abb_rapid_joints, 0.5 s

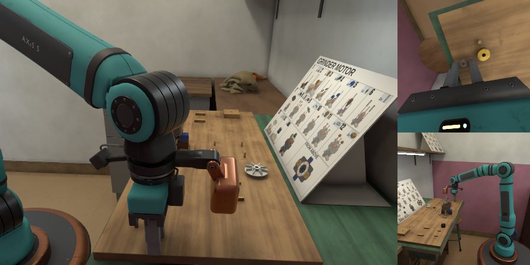R joints 15 4 106 0 69 -28, 661 -165 30, 0 0 -100, -21 98 0, 25. Camera 807 -484 357, -22 90 -38, 97 25 2
MoveAbsJ [15.4,4.5,106.4,0.3,69.0,-27.5], vmax, fine, tool0;
g_MoveTo 25.3;

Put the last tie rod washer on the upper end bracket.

MoveAbsJ [15.4,4.5,106.5,0.2,69.0,-27.5], vmax, fine, tool0;
g_MoveTo 10.7;
